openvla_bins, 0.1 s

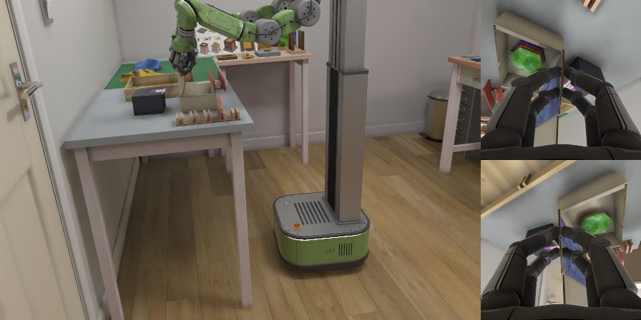R -274 -460 1913, -8 100 -1, 96 7 -27, 0, tips 18 -8 146, 18 6 146, -18 7 146, -18 -7 146. L -231 -355 1656, -19 73 65, -83 23 -51, 0, tips 18 9 146, 18 -5 146, -18 -7 146, -18 7 146. Base. Camera 1357, -6 -92 -38

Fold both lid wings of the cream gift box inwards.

132 128 127 129 148 137 0 128 128 128 128 128 128 128 128 128 128 128 128 133 127 131 128 106 121 0 128 128 128 128 128 128 128 128 128 128 128 128 128 128 128
